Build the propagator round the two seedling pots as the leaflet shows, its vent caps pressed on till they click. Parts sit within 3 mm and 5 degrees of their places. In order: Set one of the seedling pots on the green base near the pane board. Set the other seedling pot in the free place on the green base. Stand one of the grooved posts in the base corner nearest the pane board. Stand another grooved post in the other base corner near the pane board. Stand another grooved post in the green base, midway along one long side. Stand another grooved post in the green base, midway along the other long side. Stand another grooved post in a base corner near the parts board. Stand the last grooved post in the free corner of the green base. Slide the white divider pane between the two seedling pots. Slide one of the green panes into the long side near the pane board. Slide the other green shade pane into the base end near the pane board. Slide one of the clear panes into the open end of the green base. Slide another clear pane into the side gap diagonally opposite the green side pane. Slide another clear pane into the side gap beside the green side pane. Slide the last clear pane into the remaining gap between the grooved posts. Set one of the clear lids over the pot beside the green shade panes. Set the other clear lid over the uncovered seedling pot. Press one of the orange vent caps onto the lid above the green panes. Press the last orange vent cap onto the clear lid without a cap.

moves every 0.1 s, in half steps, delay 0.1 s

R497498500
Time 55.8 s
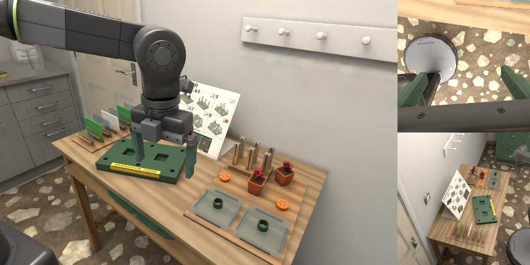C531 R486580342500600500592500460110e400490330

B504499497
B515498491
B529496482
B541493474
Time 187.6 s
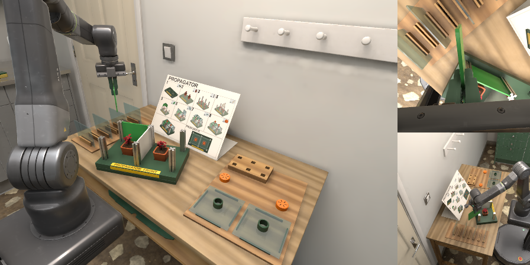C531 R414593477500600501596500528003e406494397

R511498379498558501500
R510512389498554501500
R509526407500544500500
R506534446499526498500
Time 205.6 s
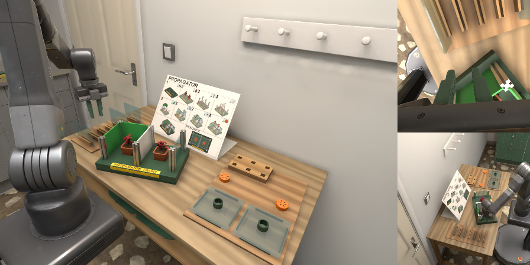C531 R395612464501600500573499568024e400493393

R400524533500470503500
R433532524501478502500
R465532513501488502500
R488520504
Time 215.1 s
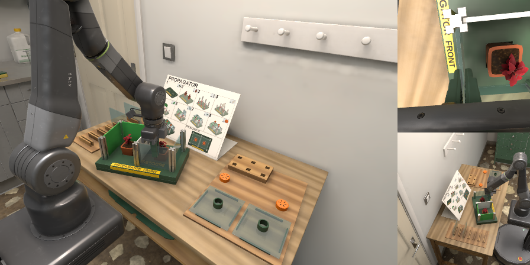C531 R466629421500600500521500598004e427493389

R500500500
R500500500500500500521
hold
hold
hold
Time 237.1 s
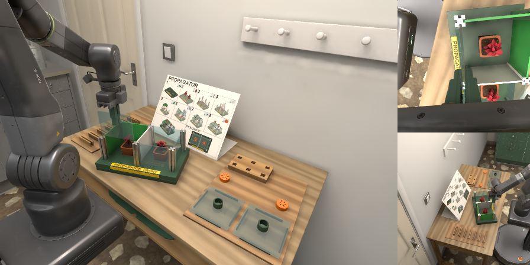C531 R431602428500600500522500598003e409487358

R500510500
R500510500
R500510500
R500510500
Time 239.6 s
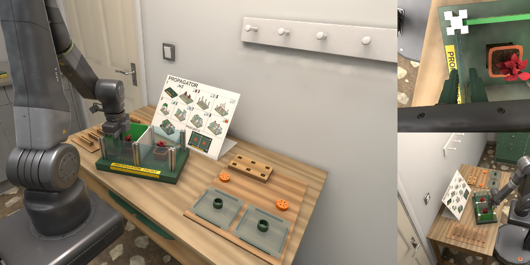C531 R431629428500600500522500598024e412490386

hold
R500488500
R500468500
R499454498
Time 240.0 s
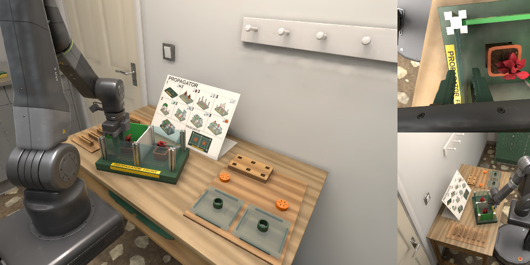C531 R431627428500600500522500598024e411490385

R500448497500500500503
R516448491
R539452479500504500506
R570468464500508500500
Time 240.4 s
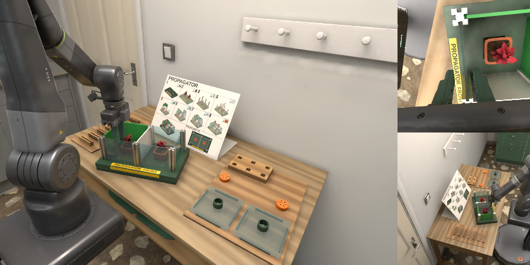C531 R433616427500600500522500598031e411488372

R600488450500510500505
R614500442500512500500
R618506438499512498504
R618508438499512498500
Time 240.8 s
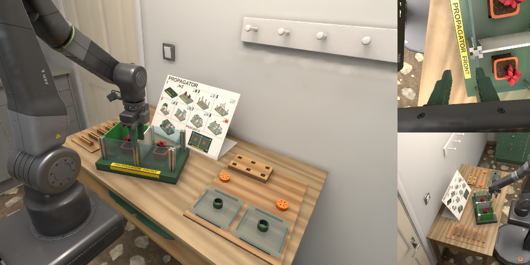C531 R455613416499600501530499595040e413487367

R618510438499512498505
R619510436498514497500
R619510436498514497504
R618508438499512498500
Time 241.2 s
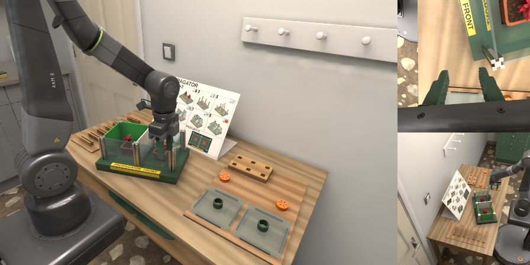C531 R481615402499600501539500592049e423489373

R618510438499512498505
R618516438499512498500
R615526441499512498500
R603548447499512498500
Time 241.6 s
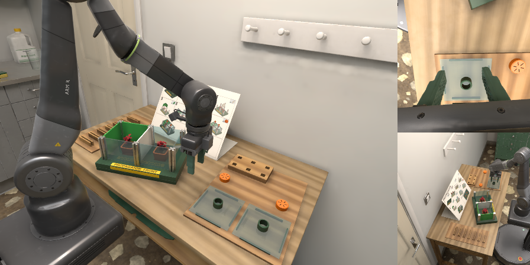C531 R507618389499600501548499588053e440493376

R584572456499510498500
R555576470
R525564487499502498503
R506538495
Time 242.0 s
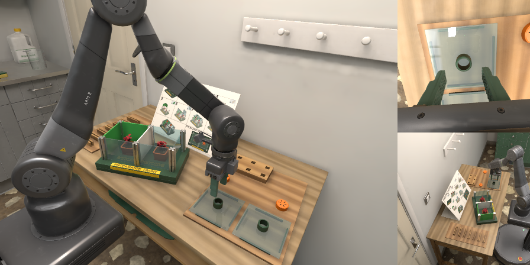C531 R522632380499600501553500585053e461502377

R500514500
R497502500499500498500
hold
hold
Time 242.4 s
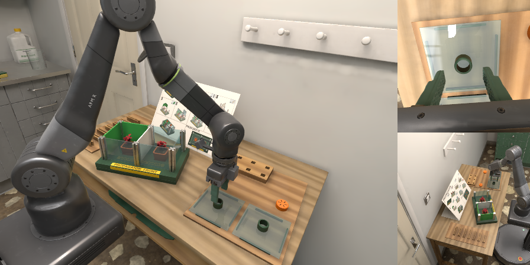C531 R523636380500600500553500585056e465504378

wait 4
R496498501
hold
hold
R497502500
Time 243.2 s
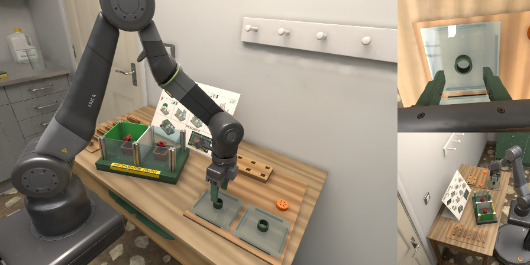C531 R523636380500600500553500585056e465504378

R497522500
R496542498
R497550500
R497546500
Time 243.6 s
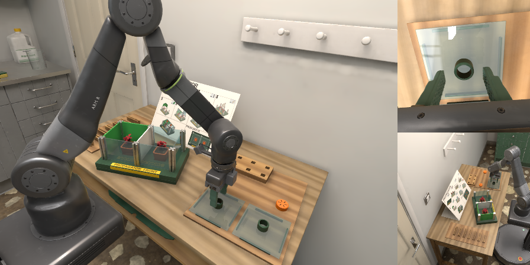C531 R522642380500600500553500585056e468507379

R497526500
hold
R497498500
R498498501500500500460
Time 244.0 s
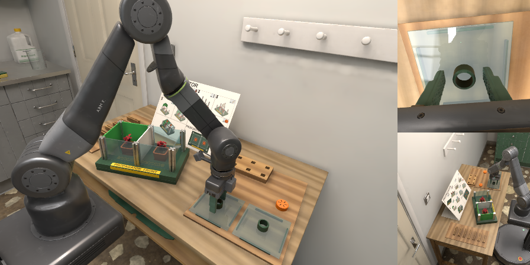C531 R522647380500600500553500585056e473510381

R498498501500500500460
R497498500500500500460
hold
R497498500500500500460
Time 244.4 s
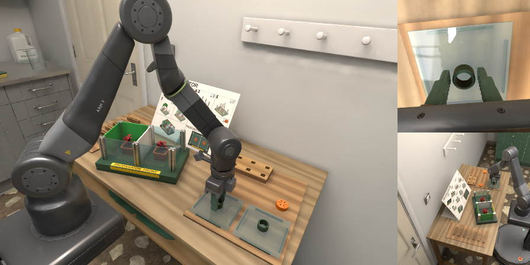C531 R522647380500600500553500585032e473510381

hold
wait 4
R497476500
R497450500
R494426502
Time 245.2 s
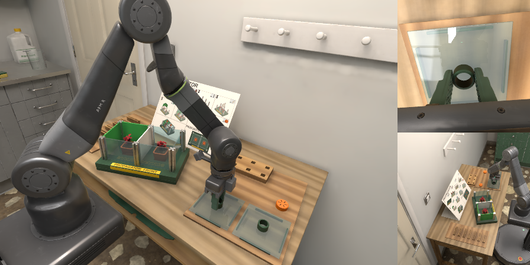C531 R522645380499600500553500585031e471509380

R491410504
R489402508
R488406507500498500500
R489426505
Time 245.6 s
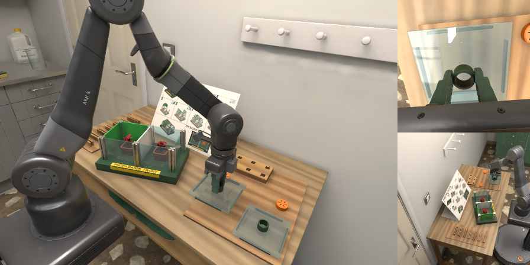C531 R521624381500600500553500585031e455498376

R494448505
R497474502
hold
R497498500
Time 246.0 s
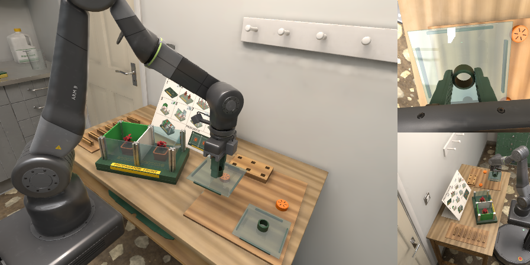C531 R520615382500600500552500585031e450496374

hold
R497496502
R489482508
R475466516500498500500
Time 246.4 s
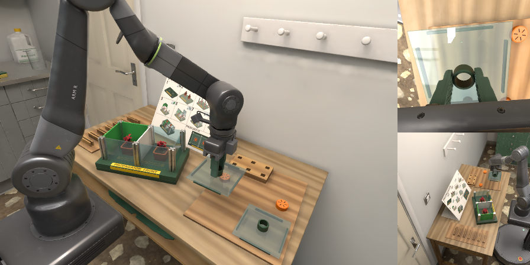C531 R520614382500600500552500585031e450496374

R447464536500494500500
R421468555500490500500
R406476568500490500500
R401484572500490500500
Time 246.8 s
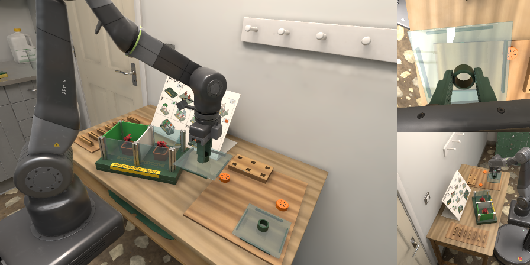C531 R507607392500600500548500588031e438492374

R399490571500488500500
R399492571501488502500
R400494573501490502500
R398494574501488502500
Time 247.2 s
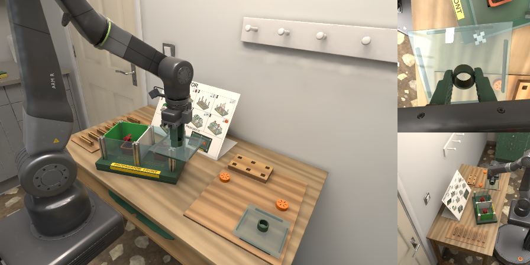C531 R485605408500600499540501591031e424489372

R398494574503488500500
R400494573503490500500
R400494573501490502500
R400494573501488502500
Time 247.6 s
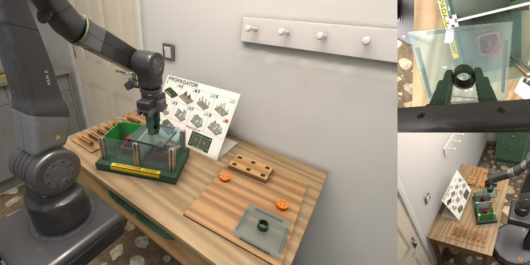C531 R463604424501600500533500595031e415488370

R401496575501488502500
R403500573501488502500
R409512566501490502500
R424526555501492502500
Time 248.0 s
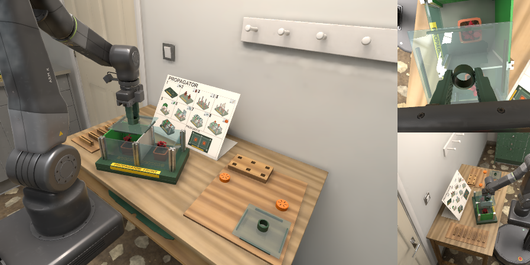C531 R442604440501600500524500597031e412488372

R456536535
R487538512
R500526500
hold
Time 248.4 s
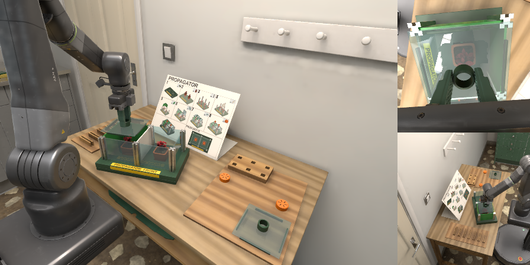C531 R433611446500600500521500598031e411489381

hold
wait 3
R503500498
hold
hold
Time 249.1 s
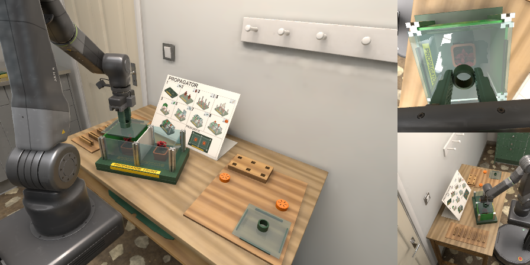C531 R434612446500600500521500598031e412489382

R500498500
hold
R502500499
R500504497
R499508498
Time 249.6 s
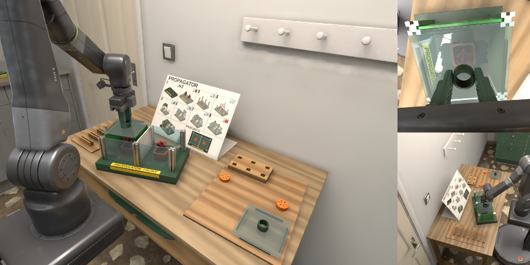C531 R434612446500600500521500598031e412490382

R499510498
R500510497
R500510497
R500510500
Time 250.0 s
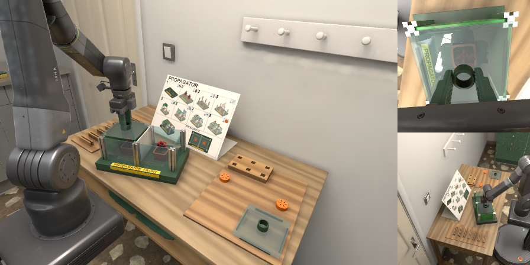C531 R434615445500600500521500598031e412490384

R500510500
R502510499
R500508497
hold
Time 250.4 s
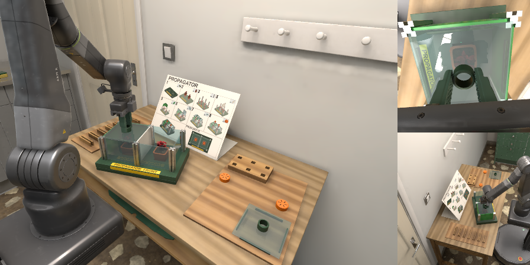C531 R434617445500600500521500598031e412490386

hold
R500498500
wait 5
R499500498500500500525
hold
hold
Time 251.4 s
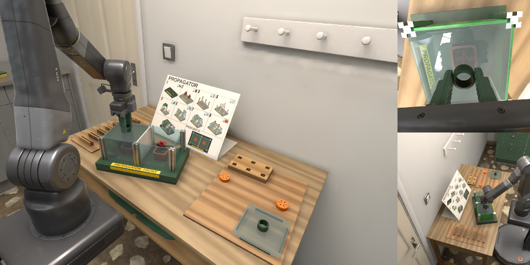C531 R434617445500600500521500598031e412490386

R502500499
hold
hold
R500490500
R499472498
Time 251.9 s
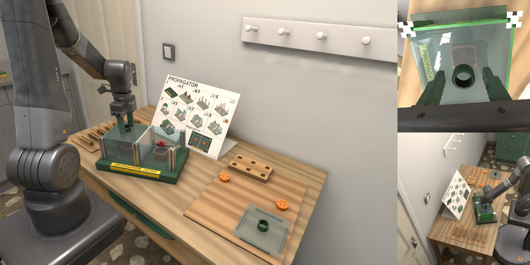C531 R434617445500600500521500598056e412490386

R509456491
R526450481500502500500
R552462462500504500500
R582488443500506500500
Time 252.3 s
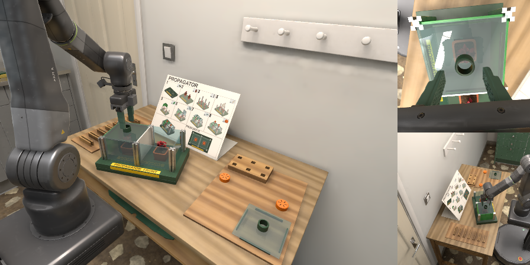C531 R436609444500600500522500598056e412489379

R600508430500508500500
R606518425500508500500
R606520425499508498500
R606520425499510498500
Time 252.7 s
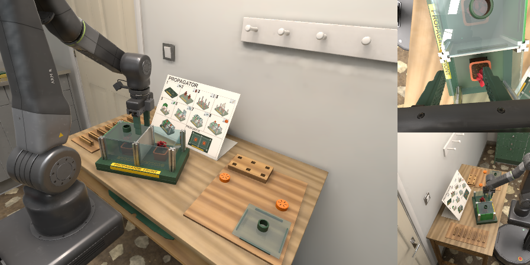C531 R456609430499600501527499596056e416488374

R605520423499510498500
R607522422499508498500
R608522424499508498500
R607520427499508498500
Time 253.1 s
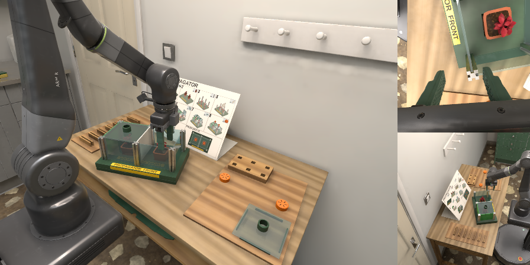C531 R479613413499600501534500594056e425490377

R606520425499508498500
R605522423499508498500
R605522423499508498500
R606522425498510497500
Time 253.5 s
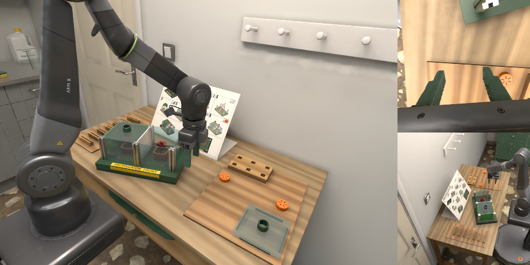C531 R503618397499600501540499592056e441493378

R606520425498510497500
R606520425499508498500
R605522426499508498500
R605524426499508498500
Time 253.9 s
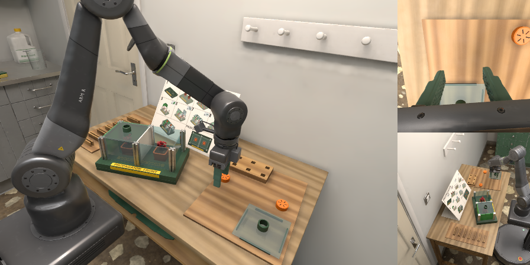C531 R526622380500600501546500589056e459500375

R601528429499508498500
R595536433499508498500
R574542446499506498500
R545542467499504498500
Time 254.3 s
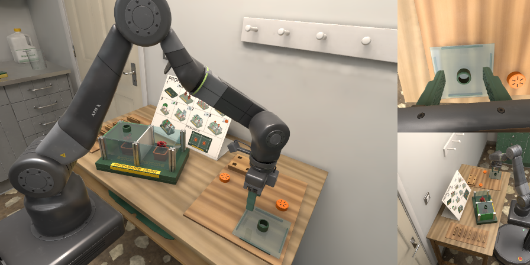C531 R549629365500600500551500586056e477511370

R521532485
R506514495
hold
hold
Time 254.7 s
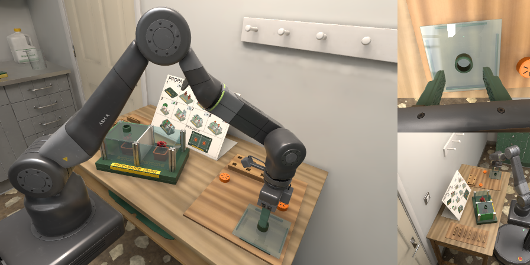C531 R555636360500600500553500585056e484518368

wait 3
R496498501
R494498502
hold
R497498500
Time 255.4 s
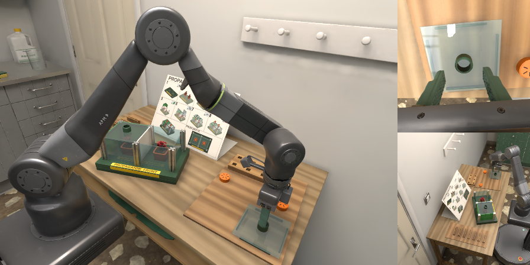C531 R555636360500600500553500585056e484517368

hold
R497500500
R496518501
R496540501
R498550501
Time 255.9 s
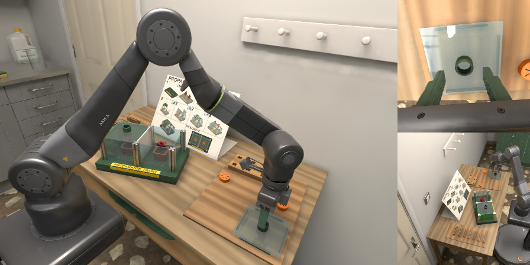C531 R555639360500600500553500585056e485518369

R498546501
R497528500
R497508500
hold
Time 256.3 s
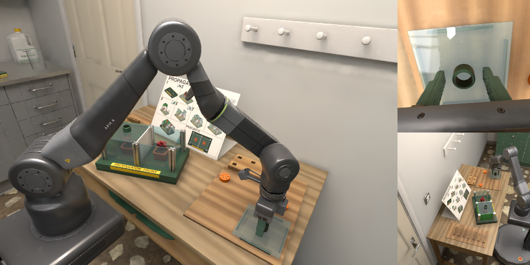C531 R555647360500600500553500585056e489523369

R497498500500502500460
R497498500500500500460
R497498500500500500460
hold
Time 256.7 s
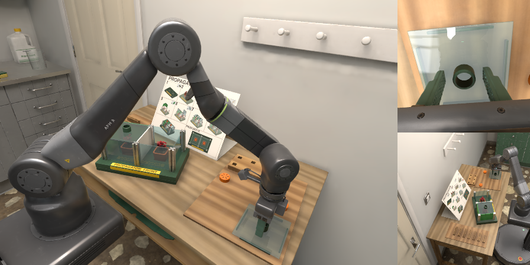C531 R555647360500600500553500585055e489523369

R498498501500500500460
R498498501500500500490
R497498500500500500490
R497498500500500500490
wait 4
R497478500
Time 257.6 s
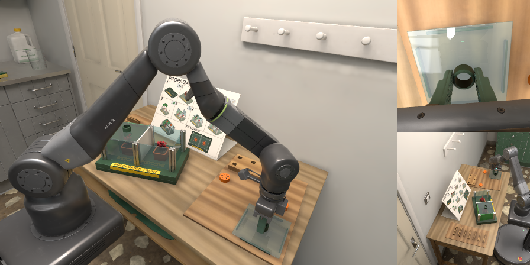C531 R555647360500600500553500585031e489523369

R497454500
R495430504
R492416506
R490410507500498500500
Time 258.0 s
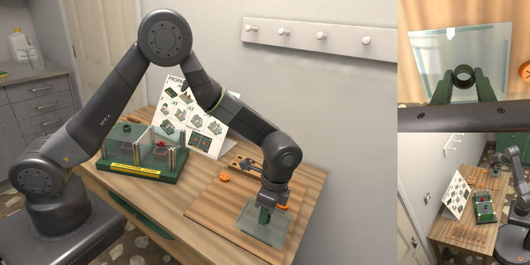C531 R554636361500600500553500585031e485518369

R488414507
R489430505
R492452503
R496476501
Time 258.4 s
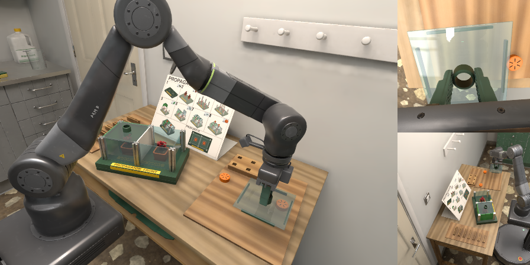C531 R552619362500600500552500585031e476510369

hold
R498498501
hold
R496494501
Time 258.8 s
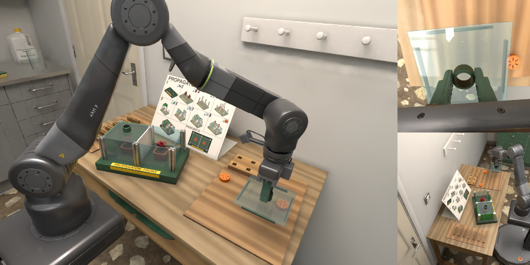C531 R552618362500600500552500585031e474509368

R488480507500498500500
R475464520
R449458545502494499500
R422464567500490500500
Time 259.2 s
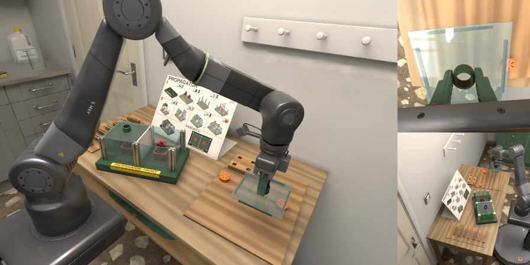C531 R549613366500600500551500586031e471507369

R409474579500490500500
R405484584500490500500
R401490585501490502500
R401492585501490502500
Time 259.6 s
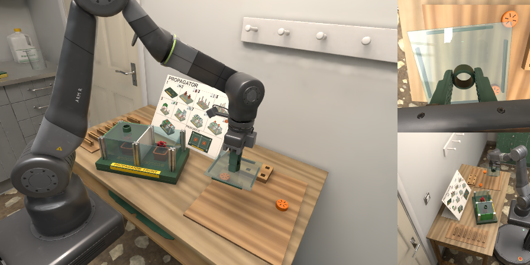C531 R529608383500600500544500590031e455498374

R402492586501488502500
R402490586500488500500
R402490586500490500500
R402492586501490502500
